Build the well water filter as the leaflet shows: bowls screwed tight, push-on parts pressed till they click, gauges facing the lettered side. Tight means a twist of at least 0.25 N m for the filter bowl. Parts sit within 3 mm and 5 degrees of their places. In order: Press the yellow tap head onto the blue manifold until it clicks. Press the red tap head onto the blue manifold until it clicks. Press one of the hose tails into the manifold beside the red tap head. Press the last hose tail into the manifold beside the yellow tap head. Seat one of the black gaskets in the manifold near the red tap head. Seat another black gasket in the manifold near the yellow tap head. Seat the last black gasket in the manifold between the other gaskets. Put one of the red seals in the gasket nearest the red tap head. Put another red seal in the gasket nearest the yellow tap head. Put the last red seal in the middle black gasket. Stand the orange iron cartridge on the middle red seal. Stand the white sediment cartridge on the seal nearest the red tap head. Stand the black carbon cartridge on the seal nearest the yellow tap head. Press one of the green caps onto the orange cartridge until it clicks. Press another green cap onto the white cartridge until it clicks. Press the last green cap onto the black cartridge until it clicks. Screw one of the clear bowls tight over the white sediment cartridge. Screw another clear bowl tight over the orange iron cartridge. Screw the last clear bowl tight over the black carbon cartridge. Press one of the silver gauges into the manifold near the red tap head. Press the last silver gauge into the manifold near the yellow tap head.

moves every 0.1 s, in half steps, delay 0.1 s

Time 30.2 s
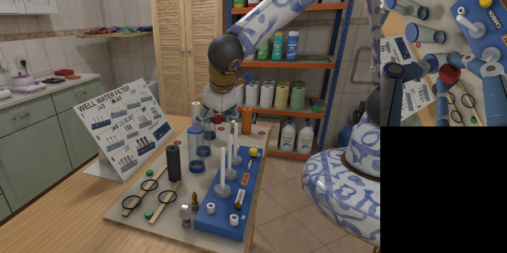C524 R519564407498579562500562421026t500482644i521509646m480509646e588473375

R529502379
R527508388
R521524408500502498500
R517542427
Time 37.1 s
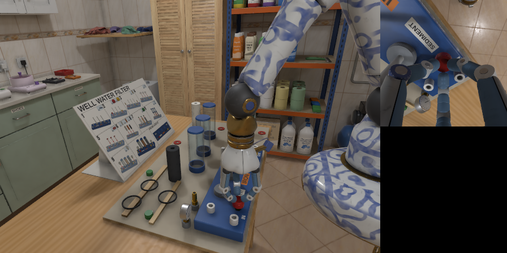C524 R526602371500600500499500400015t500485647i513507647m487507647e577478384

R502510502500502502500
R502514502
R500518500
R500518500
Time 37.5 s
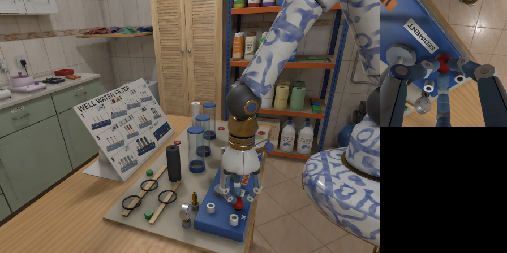C524 R527603371499600500498500400015t500485647i514507646m486507646e576478384

R500514502
R500502502i499501501m501501501
R500490502
R500490500i499500500
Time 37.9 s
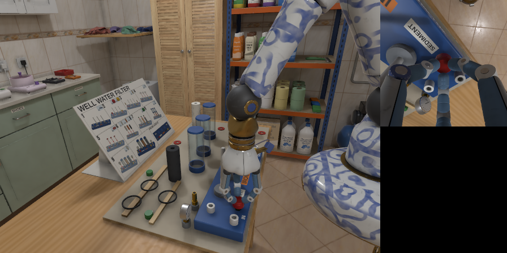C524 R527603371500600500498500400016t500485647i514508647m487508647e577478384

hold
hold
R500498500
R500492500t500497500i502501500m497501500
R498468500500504500500t500496500i503502500
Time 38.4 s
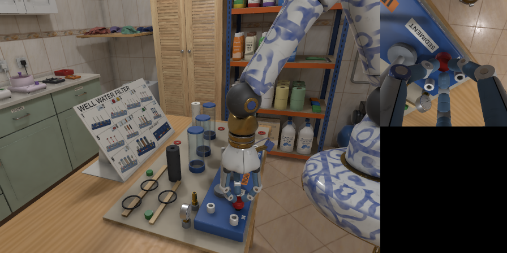C524 R527602371499600500498500400015t500485647i513508647m487508647e578477384

R495436503500512500500m497501500
R487410505500526498500i502501500
R475398509500536498500
R460406515500538498500
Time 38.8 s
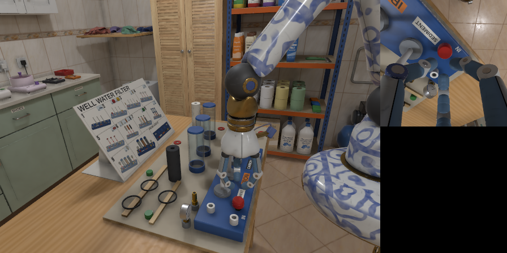C524 R525586371500600500484500401022t500481647i516510647m484509647e588473384

R447424520500536498500
R436450524502534500500
R430474527502530500500
R436500524500526500500
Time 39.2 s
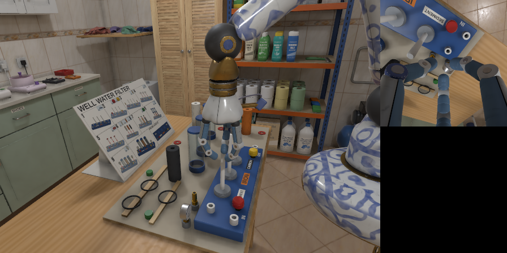C524 R513571376500600500459500409022t500481647i516510647m484509647e584474385

R445526522500526500500
R455558518500530500500e445532493
R462584514500534502500
R475600509500538502500
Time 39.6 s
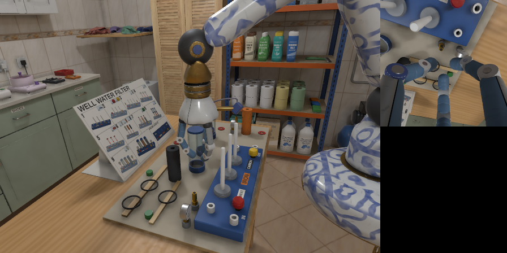C524 R501580380501600500440501420022t500481647i516510647m484509647e571482384

R487604507500538502500
R495590503500526502500
R498566500500514502500
R502536500
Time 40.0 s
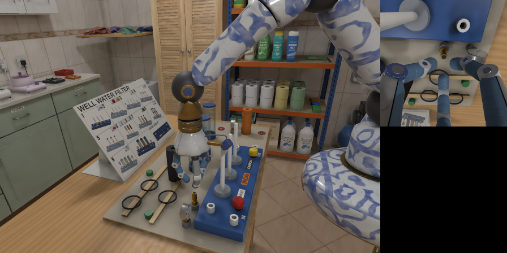C524 R498600381501600500424501435022t500481647i516510647m484509647e562489383

hold
hold
hold
R498520500500502500500
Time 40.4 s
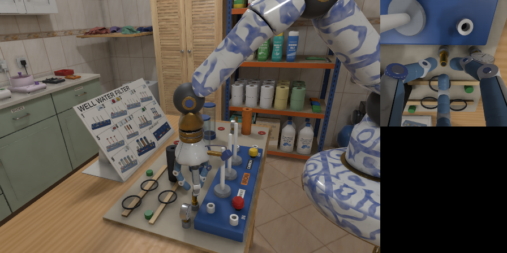C524 R498603381500600500423500436022t500481647i516510647m484509647e561490383

R498540500
R498544500
R500540502500500502500
R500524502
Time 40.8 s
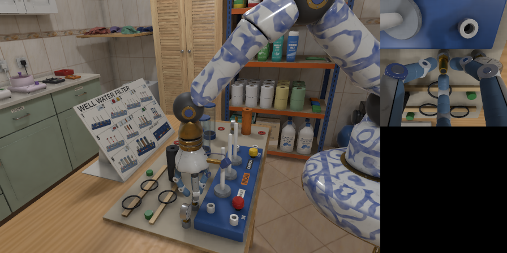C524 R498612382500600500422500437022t500481647i516510647m484509647e557494383

R500506500
hold
Rt500503500i498498500m503498500
Rt500505500i496497500m505497500
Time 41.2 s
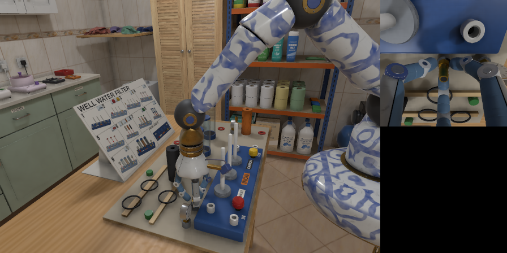C524 R498613381500600500422500437021t500481647i516509647m484509647e557495383

Rt500505500i496497500
Rt500505500i495498500m506497500
Rt500505500i495498500m506497500
Rt500500499i499500500
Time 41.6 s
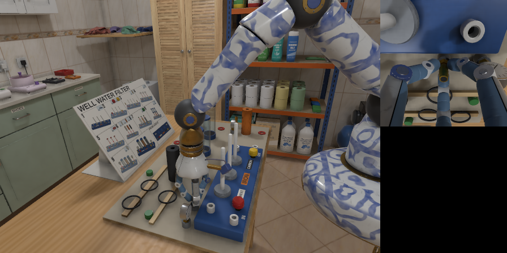C524 R498613382500600500422500437012t500486647i513507648m489506648e557494383

Rt500507496i491494494m509494494
R500502500t500514492i482489488m518490487
Rt500518491i478487485m521488484
Rt500514493i483490489m516491489
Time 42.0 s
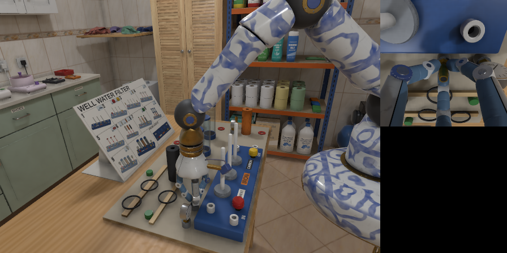C524 R498613382500600500422500437008t500487646i512506646m492505646e557495383

hold
hold
R500468500
R500434500500502500500
R503406497500506500500
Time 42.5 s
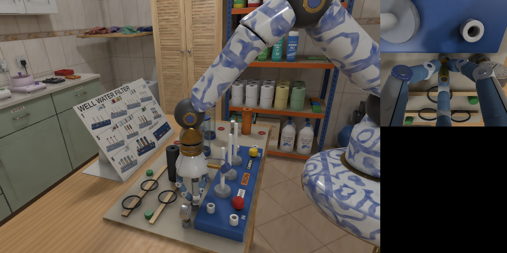C524 R498608382500600500422500437008t500487646i512507646m492505646e560491383

R507392492500508500500t500515492i481488487m517490487
R514396487500508498500t500517491i478487485m520488485
R522414479500508498500t500518490i476486483m522487484
R527446474502508498500m521487484
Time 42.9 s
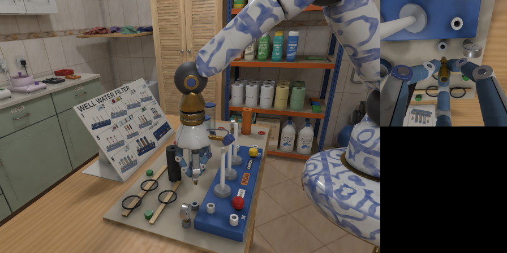C524 R500586379499600500419499442008t500488646i511506646m492505646e571482382

R534476468502506498500
R545508460500506498500
R553534452500508500500
R558554447500510500500
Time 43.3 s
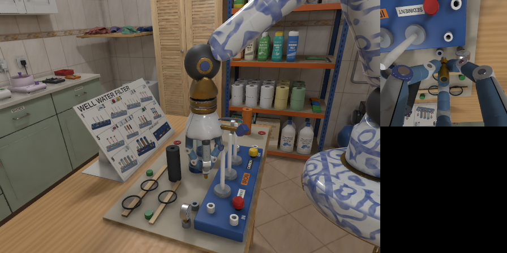C524 R510585370500600501415500447007t500488646i511506646m492505646e577478379

R562562446500510500500
R552552454500508500500
R538538467
R521520483i477485483m521488484
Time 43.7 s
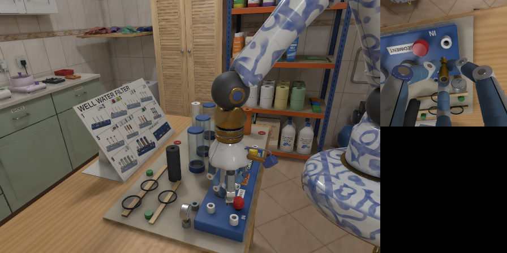C524 R521596361500600501412500452007t500488646i511507646m492505646e578478374

R507506494
hold
hold
R498510500498500500500
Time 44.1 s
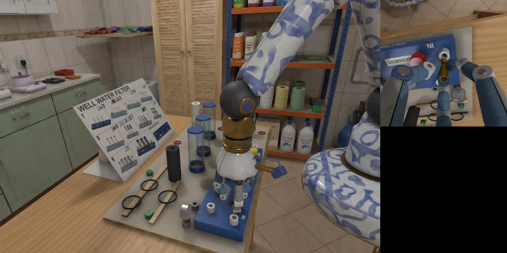C524 R522598359500600501412500452007t500488646i511506646m492505646e578478374

R498520500498500502500
R498520502
R500514502
hold
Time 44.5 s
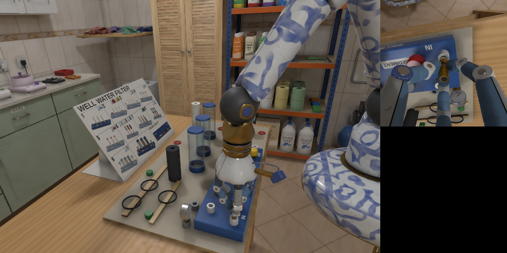C524 R522601359499600500412499452007t500488646i511506646m492505646e575480374

R500502500
hold
hold
R500506500
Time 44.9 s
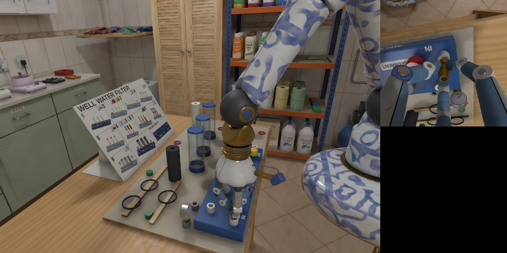C524 R522602359499600500412499452007t500488646i511506646m492505646e575480374

R500516500
R500520500
R500518500
R500524500t501518490i478485483m520488486
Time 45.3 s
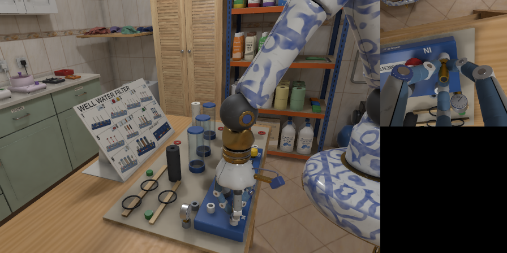C524 R522605359498600500412498452007t500488646i511506646m492504645e574481373

R500530500i477487484m521488484
R502530500
hold
hold
R500510500
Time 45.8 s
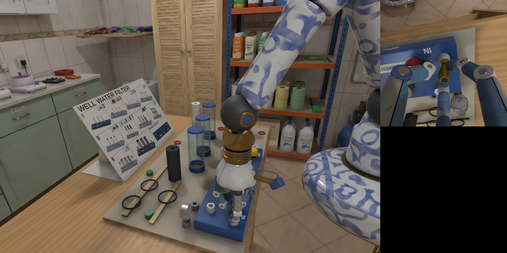C524 R522605359498600500412498452007t500488645i511507645m493505644e573481373

R500494500
R502492500
Rt500516491i479488487m518490488
R500494500t500517490i478487485m520489486
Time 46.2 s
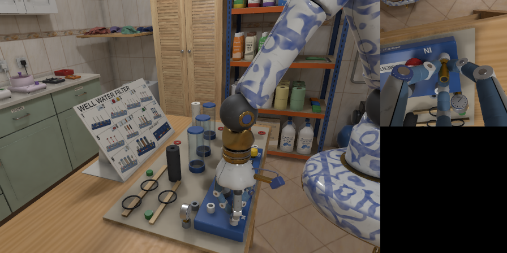C524 R522604359499600500412499452007t500488646i511507646m493504645e574481373

Rt500518490i477486484m521488485
Rt500514492i482489488m516491489
Rt500505498i494496497m505497497
Rt500499500i501500500m499501500
Rt500499500i501501500m498501500
Rt500499499i501501499
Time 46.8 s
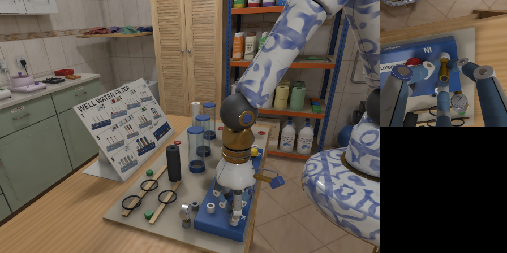C524 R522604359499600500412499452011t500486647i513508647m491505646e574481373

Rt500498499i501501499m499501499
Rt500495499i504502499m494504499
Rt500493500i506503500m491505500
Rt500495500i504502500m492505501
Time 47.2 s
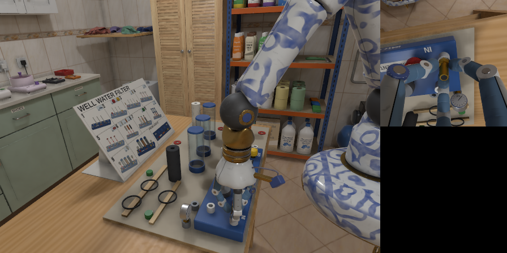C524 R522604359499600500412499452020t500481646i516510646m486508645e574480374

Rt500498501
Rm498501501
hold
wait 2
R500468500
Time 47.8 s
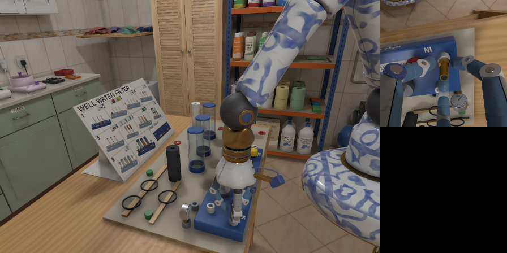C524 R522604359499600500412499452027t500479647i518511646m481511646e574480374

R500432500
R500406502500504500500
R501394506500508500500t500499500
R503402522500510500500
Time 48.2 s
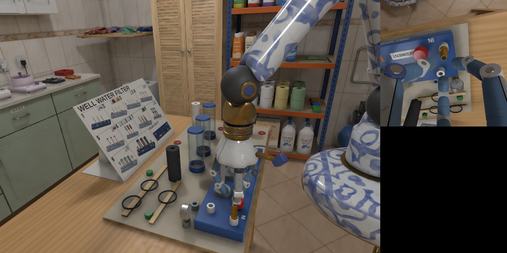C524 R522585360498600500411498454027t500479647i518511646m481511646e586474377

R506420540500512498500
R511444559500512498500
R513462579500514498500
R517478601502518498500
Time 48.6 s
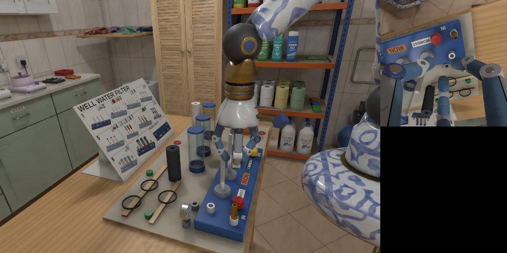C524 R524571372498600499407498463027t500478647i518511646m481511646e596470381

R521490616502520498500
R522496622500520500500
R522498622500520500500
R520498623502520500500
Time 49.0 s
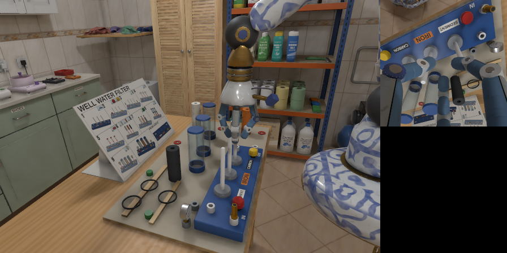C524 R529570399498600499403498477027t500478647i518511646m481511646e600469387

R520496623502520498500
R522496624502520498500
R522498624502520500500
R520498623502520500500
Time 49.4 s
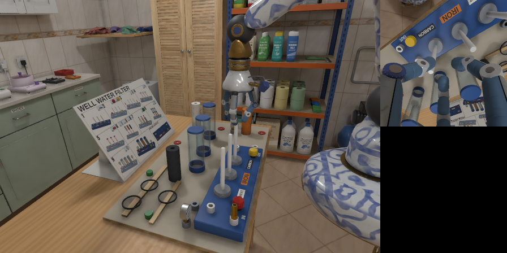C524 R535569429499600499400499494027t500478647i518511646m481511646e598470392

R520498624502520500500e467512526
R520498624502520500500
R522498620502520500500
R522498622502520500500
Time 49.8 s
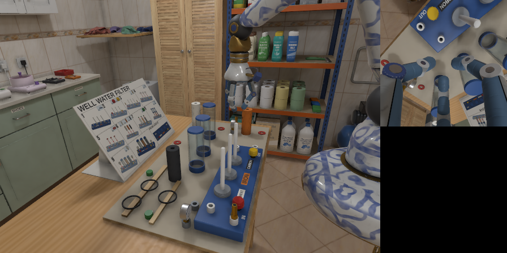C524 R539569452499600499400499508027t500478647i518511646m481511646e590473400

R520498624502520500500
R520498623502520500500
R522498622502520500500
R522498624502520500500
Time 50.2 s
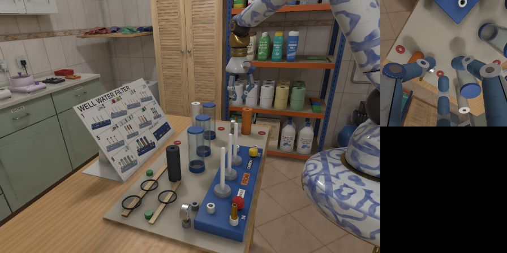C524 R544568480500600499403500523027t500478647i518511646m481511646e582481413

R520498623502518502500
R519502617502518502500
R519510610502518502500
R516526593502516500500
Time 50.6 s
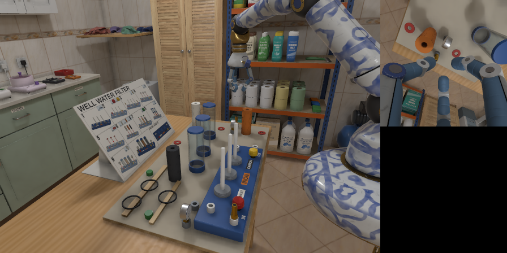C524 R549568505500600499407500536027t500478647i518511646m481511646e578494432

R511544569502514500500
R506566546502514502500
R502586530502516502500
R501602514502514500500
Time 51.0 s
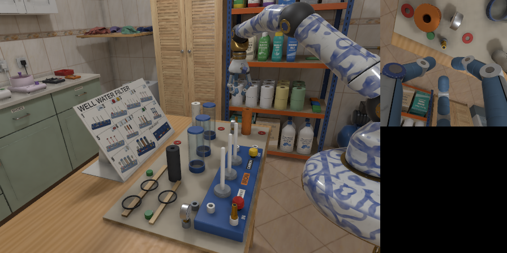C524 R551582517500600499412500547027t500478647i518511646m481511646e577506442

R498608502502512500500e477536509
R498594498e478532503
R497568497502502502500e487522505
R500538498
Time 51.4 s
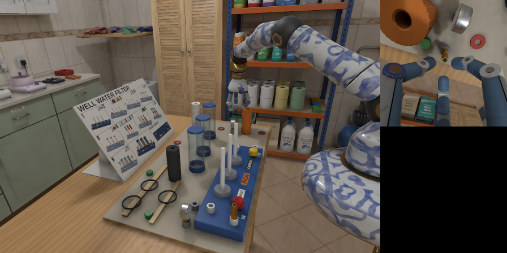C524 R551602518500600500414500551027t500478647i518511646m481511646e573513445

hold
hold
hold
hold
R497516505
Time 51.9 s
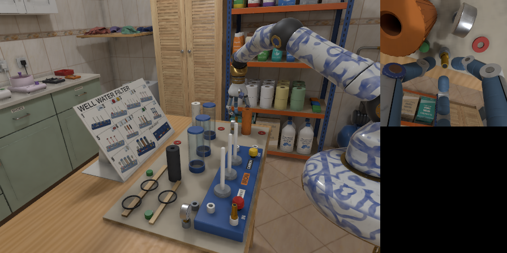C524 R551603518500600500414500551027t500478647i518511646m481511646e573514445

R496534509
R497544507
R500540502500502500500
R500524498
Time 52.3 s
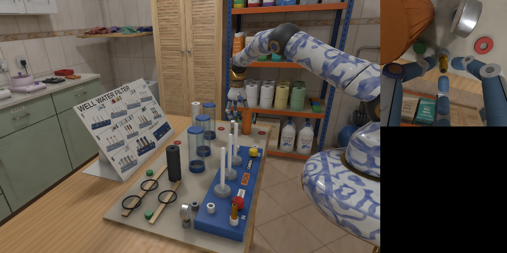C524 R550611519500600500414500552027t500478647i518511646m481511646e573519447

hold
R500500500
Rt500503500i499499500m502499500
Rt500505500i497498500m504498500
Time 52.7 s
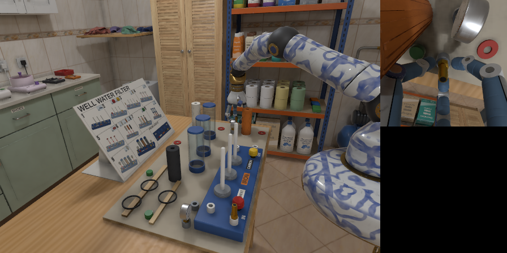C524 R550613519500600500415500552027t500479647i518511646m481511646e572520447

Rt500505500
Rt500505500i497498500m504498500
Rt500505500i497498500m504498500
Rt500505500i497498500m504498500
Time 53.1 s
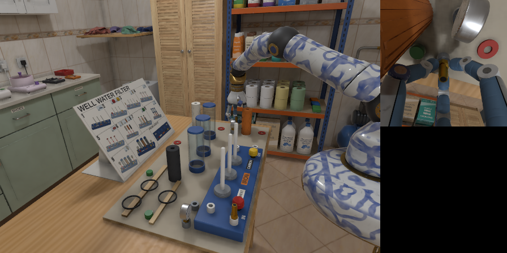C524 R550613519500600500415500552016t500486647i514509646m486508647e572520447

Rt500505500i497498500m504497500
Rt500500499i497498500m504497500
Rt500499499i501500500m504497500
Rt500502499i500499500m501500500
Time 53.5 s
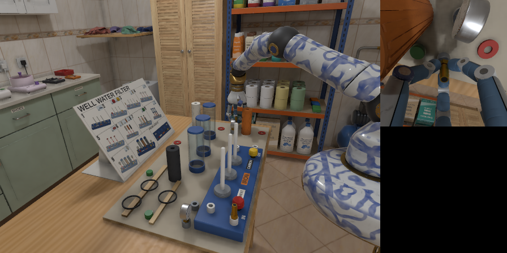C524 R550613519500600500415500552012t500486647i513507647m489506647e572519447

Rt500511496i491495495m509496495
Rt500516493i483491491m515492490
Rt500514493i485491491
Rt500514493i484490490m515490489
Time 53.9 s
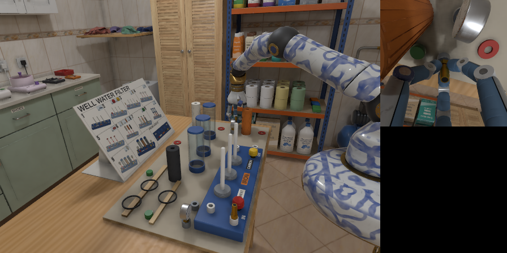C524 R550613519500600500415500552008t500489646i512507646m491506646e572520447

Rt500516492i482489488m517489488
Rt500517490i479488486m519488486
Rt500519489i477487484m521487484
R500494500
R498470500
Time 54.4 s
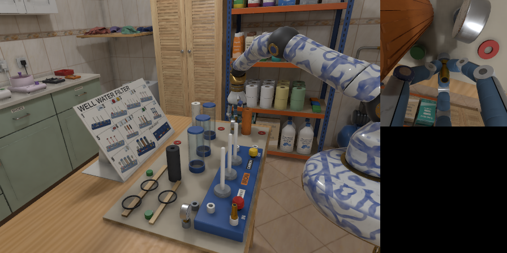C524 R550613519500600500415500552007t500489646i512507646m491505646e572519447

R498438500
R499410496
R500394490
R502388479
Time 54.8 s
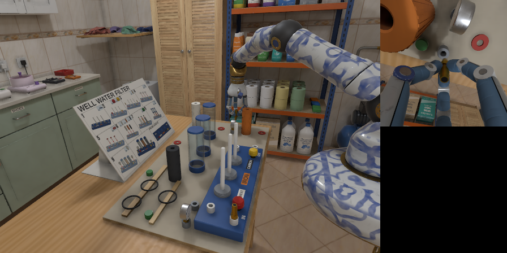C524 R550598518500600500415500552007t500489646i511507646m491505645e574510444

R503394467
R504414452
R505436440
R507460427i478486484
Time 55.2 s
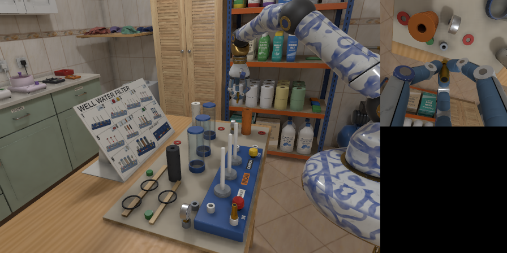C524 R551577510499600501415499552007t500489646i511507646m491505645e577496433

R508482414
R507508400e509446427
R510528392
R509542390
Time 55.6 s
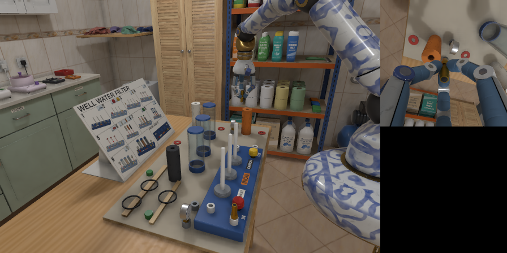C524 R552577487499600501415499552007t500489646i512507646m491505645e580483417

R510548392
R508552394
R508552394500500498500
R511550397
